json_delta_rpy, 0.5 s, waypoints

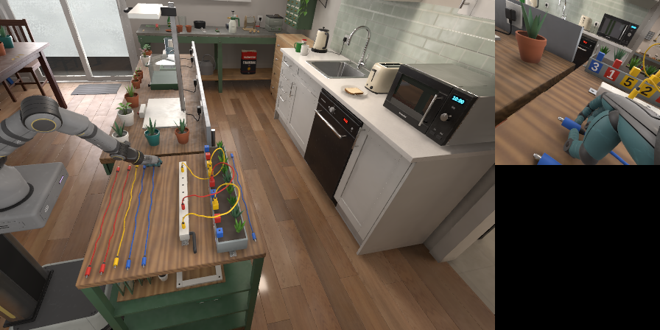R 518 237 810, 1 41 -91, 100 -2 0, 2, tips 15 28 90, 15 47 91, 5 37 58. Base. Camera 696 -763 1595, 22 75 -63, 97 -24 6

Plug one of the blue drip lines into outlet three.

{"arm": {"position": {"x": 19.0, "y": -19.8, "z": 121.5}, "rotation": {"roll": -9.9, "pitch": -9.0, "yaw": 9.9}, "grip": 0.00, "thumb": {"thumb_x": 1.8, "thumb_y": 13.3, "thumb_z": -6.4}, "index": {"index_x": 3.0, "index_y": -13.1, "index_z": -7.3}, "middle": {"middle_x": 0.0, "middle_y": 0.0, "middle_z": -3.5}}, "base": {"forward": 0.0, "left": -0.2, "turn_left": 0.0}}
